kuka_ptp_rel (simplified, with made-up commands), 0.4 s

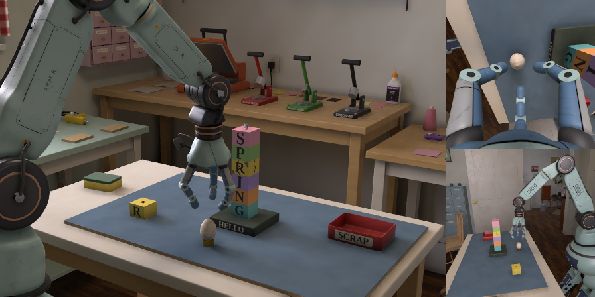R joints 19 14 113 8 42 14, 414 -129 116, 6 2 -100, 79 -62 4, 52, tips 0 -34 146, 29 17 146, -30 17 146. Torso joints 266. Base. Camera -663 -801 586, 83 49 -27, 51 -86 1

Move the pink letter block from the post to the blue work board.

PTP_REL {A1 4.98, A2 -6.52, A3 3.46, A4 14.51, A5 -3.77, A6 -3.94}
GRIP(52.2)
